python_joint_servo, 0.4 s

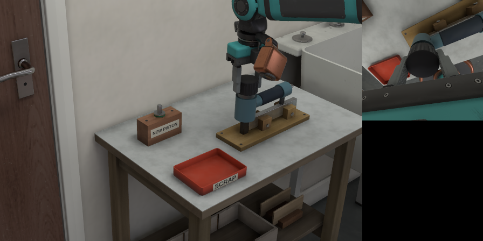R joints -10 -5 109 0 76 -167, 589 96 160, 0 0 -100, -5 -100 0, 55. Camera -515 994 854, 74 -46 -49, -53 -85 1
arm.servo_j([-0.179, -0.089, 1.907, 0.003, 1.324, -2.912])
arm.gripper.move(0.055)

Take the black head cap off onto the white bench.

arm.servo_j([-0.156, -0.048, 1.783, 0.004, 1.406, -2.678])
arm.gripper.move(0.045)
